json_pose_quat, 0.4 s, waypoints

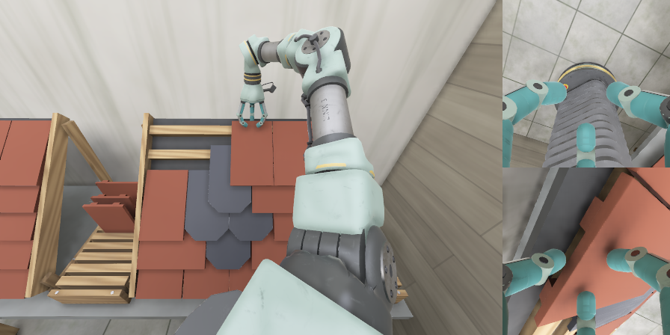R 454 -633 1249, 3 -4 -100, -56 83 -5, 42, tips 0 -29 147, 25 14 147, -25 14 147. L 291 521 1168, 0 0 -100, 100 0 0, 40, tips 0 28 147, 24 -14 147, -24 -14 147. Base. Head -56 38. Camera 73 -71 1547, 44 -65 -62, -82 -57 0
{"right": {"position": [0.454, -0.633, 1.249], "rotation": [0.011, -0.294, 0.955, -0.024], "gripper": 0.042, "thumb": [0.000, -0.029, 0.147], "index": [0.025, 0.014, 0.147], "middle": [-0.025, 0.014, 0.147]}, "left": {"position": [0.291, 0.521, 1.168], "rotation": [0.002, 0.709, 0.706, 0.000], "gripper": 0.040, "thumb": [0.000, 0.028, 0.147], "index": [0.024, -0.014, 0.147], "middle": [-0.024, -0.014, 0.147]}, "base": [0.000, 0.000, 0.000], "head": [-0.970, 0.662]}

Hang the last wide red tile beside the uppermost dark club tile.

{"right": {"position": [0.429, -0.609, 1.282], "rotation": [0.012, -0.297, 0.955, -0.025], "gripper": 0.041, "index": [0.026, 0.015, 0.147], "middle": [-0.026, 0.015, 0.147]}, "left": {"position": [0.290, 0.521, 1.167], "rotation": [0.006, 0.709, 0.705, 0.004], "gripper": 0.041, "thumb": [0.000, 0.029, 0.147]}, "base": [0.000, 0.000, 0.001], "head": [-0.957, 0.663]}
